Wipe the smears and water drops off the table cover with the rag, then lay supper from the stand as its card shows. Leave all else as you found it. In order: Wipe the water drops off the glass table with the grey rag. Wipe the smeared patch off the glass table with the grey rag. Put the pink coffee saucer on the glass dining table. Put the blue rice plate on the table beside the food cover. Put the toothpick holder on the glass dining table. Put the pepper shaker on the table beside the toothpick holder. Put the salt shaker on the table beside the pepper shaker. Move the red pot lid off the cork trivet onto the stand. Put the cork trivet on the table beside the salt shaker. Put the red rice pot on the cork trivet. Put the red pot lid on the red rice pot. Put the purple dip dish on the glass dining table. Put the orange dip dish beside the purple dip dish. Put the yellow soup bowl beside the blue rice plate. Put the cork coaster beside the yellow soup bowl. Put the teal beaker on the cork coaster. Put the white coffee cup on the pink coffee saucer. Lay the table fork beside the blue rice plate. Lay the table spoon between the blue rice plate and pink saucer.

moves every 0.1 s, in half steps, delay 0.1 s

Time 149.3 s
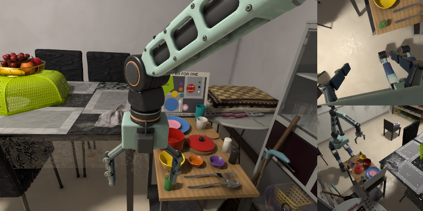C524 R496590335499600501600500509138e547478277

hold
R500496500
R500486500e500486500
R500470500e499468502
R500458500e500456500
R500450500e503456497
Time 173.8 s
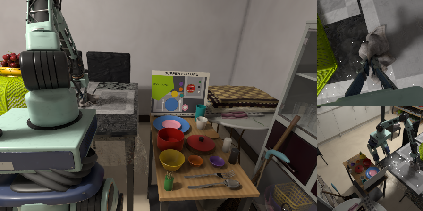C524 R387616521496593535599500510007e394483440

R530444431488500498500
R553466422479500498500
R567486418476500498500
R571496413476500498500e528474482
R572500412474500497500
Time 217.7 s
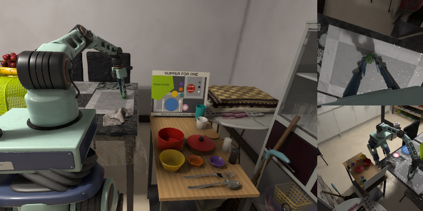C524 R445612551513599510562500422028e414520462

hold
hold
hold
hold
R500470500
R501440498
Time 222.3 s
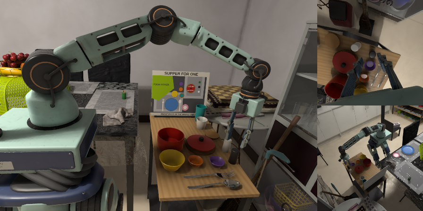C524 R586598401500600500564500423052e503502408

hold
R500500500500500500500
hold
hold
hold
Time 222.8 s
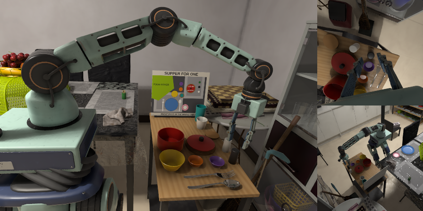C524 R587599400500600500564500423052e503502407

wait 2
R500524497
R500548494
R500556494
R500548497
R500542497e506526505
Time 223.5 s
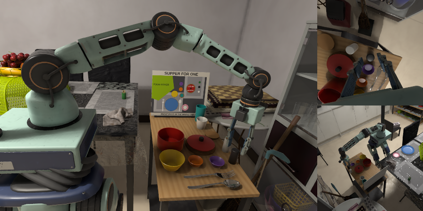C524 R587607399500600500564500423052e505506407

R500538500
R500524500
hold
hold
R500498500500500500466
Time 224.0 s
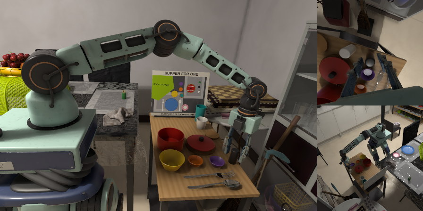C524 R587614399500600500564500423052e506511407

hold
R500500500
hold
hold
hold
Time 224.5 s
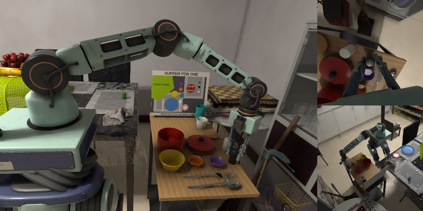C524 R587614399500600500564500423030e506511407

R500496500
R500476500
R500454500
R500446500
R500454500
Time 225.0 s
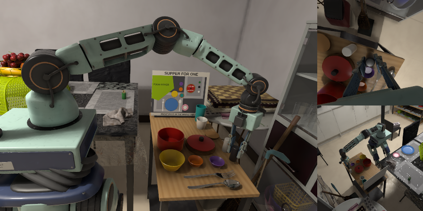C524 R587609399500600500564500423030e505507407

R500474500
hold
R500500500
hold
R499494502
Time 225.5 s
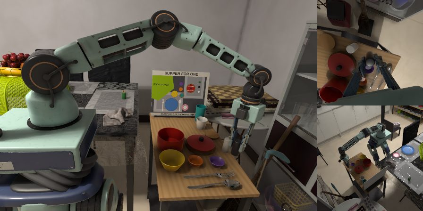C524 R587603399500600500564500423030e504504407

R497470503
R491448508
R464450527
R436466548
R420482561499498502500e435442555
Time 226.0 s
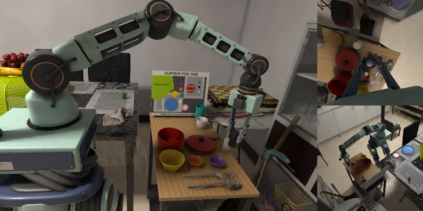C524 R581594403500600500564500423030e500497409

R413490563499498502500e434450554
R412496564499498502500
R412496564
R413496566
R415496564
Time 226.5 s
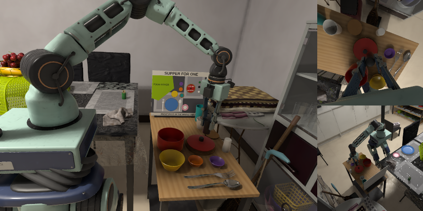C524 R558592421501600500565499424030e481482422

R415496564499498502500
R415496564
R415498567502498501500
R415498567502498501500
R416500568e437486522
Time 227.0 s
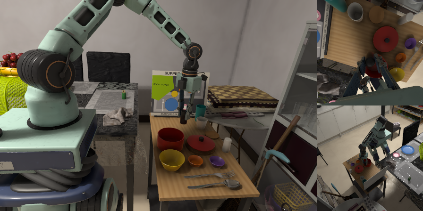C524 R534591439501600500566500425030e463473428

R418500572499498502500
R420502574
R421502572
R423504573502498501500
R424506575
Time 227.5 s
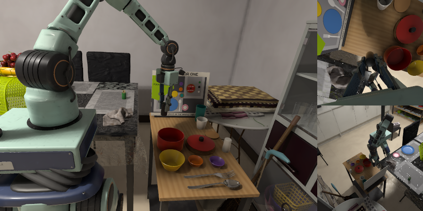C524 R512592459500600500567500425030e447470434

R423506576500498500500
R426508576
R426508579500498500500e451518524
R429510581
R429510581502498501500
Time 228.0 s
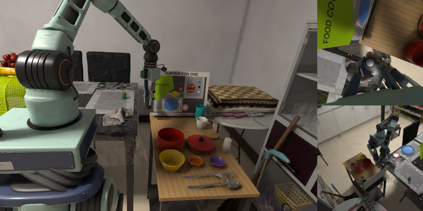C524 R494593477500600499568499427030e433472439

R430512583
R432512584
R433514582500498500500
R433512585
R435512584
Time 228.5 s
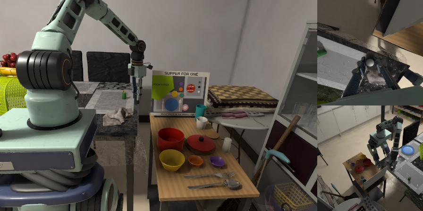C524 R473597502500600499569499428030e424481446

R433514585503498500500e470548530
R432514584
R433514582
R437514581502498501500
R448526568
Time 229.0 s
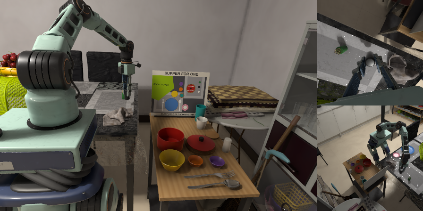C524 R454600525500600499570499428030e417494454

R462536549
R481538526
R495534509
R500530500
R501524498500500500518
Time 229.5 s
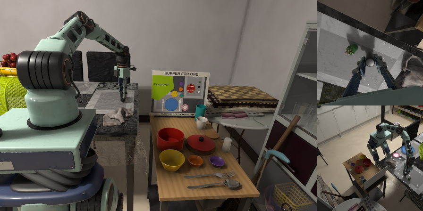C524 R447608534500600500570500429030e417506459

R501512498
hold
R500500500
hold
hold
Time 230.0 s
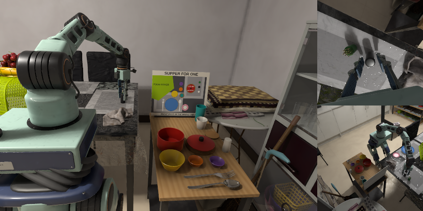C524 R447612534500600500570500429048e417508459

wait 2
R500472500
R501442498
R506424490
R516428474e492446478
R535448449500502500500e493440474
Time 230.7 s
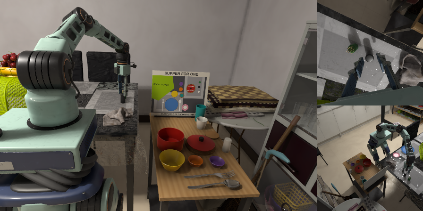C524 R448602533500600500570500429048e417501457

R553474424500504500504
R561490413500504500500
R563492409498504499500
R563492409497504500500
R563492409497504500500
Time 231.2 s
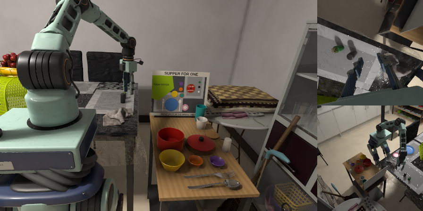C524 R461594514500600501568501427052e417485448

R562492411498504499500e519464474
R561494413498504499500
R565494414497504500500
R569494415497504500500
R571496419500504500500
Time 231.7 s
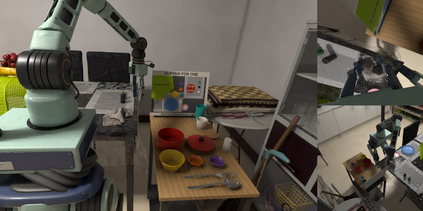C524 R479592490500600500566500424052e424474440

R573498423500504500500
R574498424497504500500
R579500428498504499500e543498492
R582502431500504500500e546502495
R585502430500504500500
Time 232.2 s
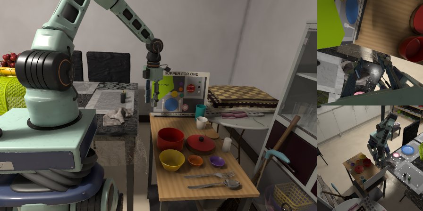C524 R497591470500600500563500422052e437469435

R587504434498504499500
R588504439498506499500
R590506443
R592506444500504500500
R593506445500506500500
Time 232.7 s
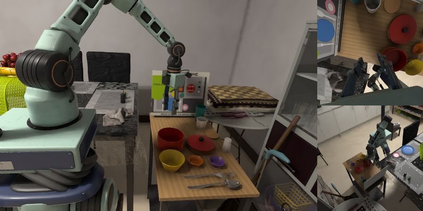C524 R523593451500600500560500420052e453473433

R595508446
R594510451500504497500
R595510452500504497500e567542489
R600510453501504498500e571548484
R600510456501504498500
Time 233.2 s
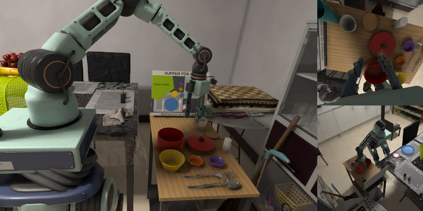C524 R549595436499600499556500417052e473482430

R600510456501504498500
R596510458501504498500
R592510460500504497500
R585510464500504497500
R564508473
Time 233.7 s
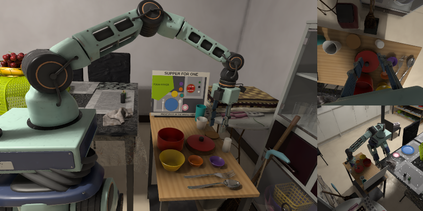C524 R573597425499600500553500415052e493498421

R544506479501502498500
R521502491
R507500498
hold
hold
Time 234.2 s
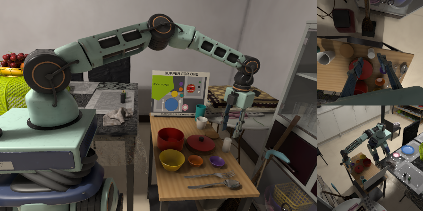C524 R586598420500600500552500414052e501506415

hold
hold
hold
R503526497
R504550493
R502556491
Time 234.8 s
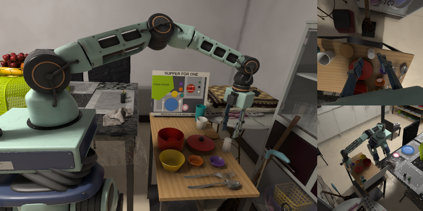C524 R586600419500600500552500414052e501507415

R501546496
R498542499
R500540500
R500524500
hold
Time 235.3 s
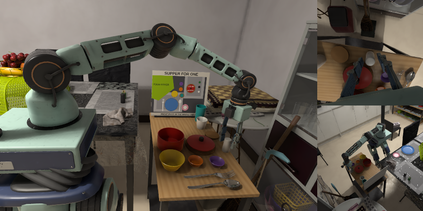C524 R586612418500600500552500414052e504514415

hold
R500500500500500500466
hold
hold
hold
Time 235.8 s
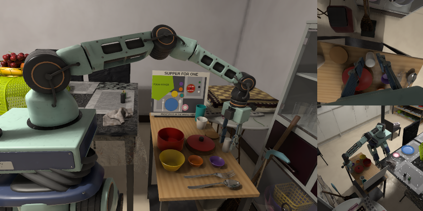C524 R586614418500600500552500414047e504514415

hold
hold
R500496500e498502506
R500474500
R500454500
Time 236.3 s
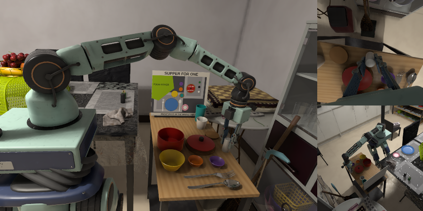C524 R586614418500600500552500414030e503515415

R500446500
R500454500
R500474500
R500490500
hold
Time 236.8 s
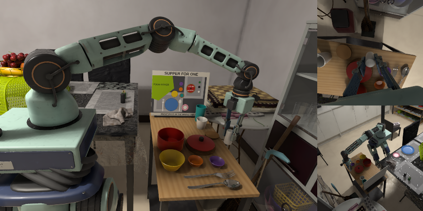C524 R586603418500600500552500414030e502508415

hold
R493472505
R481448513
R450454531500498500500
R419480547500496500500
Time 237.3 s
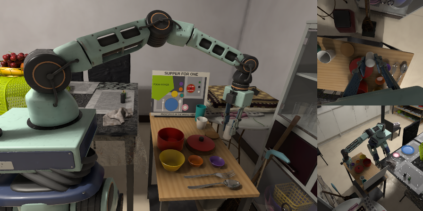C524 R583596420500600500552500414030e499504416

R405492556499496502500e425442555
R401492558499496502500
R403494557499496502500
R403494557499496502500
R405496556499496502500
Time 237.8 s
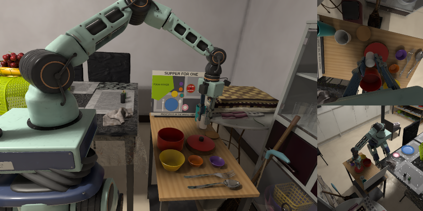C524 R557594435501600500555500417030e480487428

R404496558499496502500
R404496558500496503500
R406496559500496503500e432476521
R407500560499496502500
R407502563499496502500
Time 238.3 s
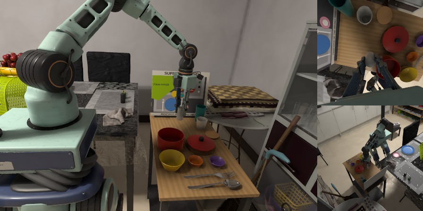C524 R531593451500600500558500419030e460477434

R410502563500496500500
R410502563500496500500
R409504565500496500500
R409506567500496503500
R412510567500496503500
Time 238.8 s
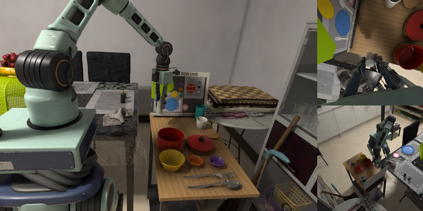C524 R509594467501600500561499421030e443474438

R414510568502496501500e443510518
R415512570500496500500e443514518
R414512571500496500500e449516517
R415514573500496500500
R417514571502496501500
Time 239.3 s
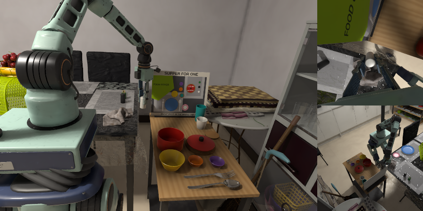C524 R483597488500600500564500423030e428476443

R418514572502496501500
R417514574502496501500
R414516574500496500500
R419516571501496498500
R429520563502496501500
